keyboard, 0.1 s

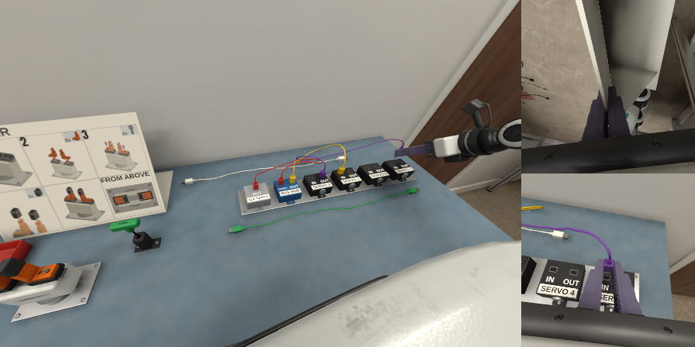R 490 378 470, -17 72 67, 97 -1 25, 15. L -561 524 -341, 53 85 -3, -37 27 89, 3. Base. Head -20 46. Camera 1333, 0 72 70, 100 0 0

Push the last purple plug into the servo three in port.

R> d1 f6 w1 x15 L> x2
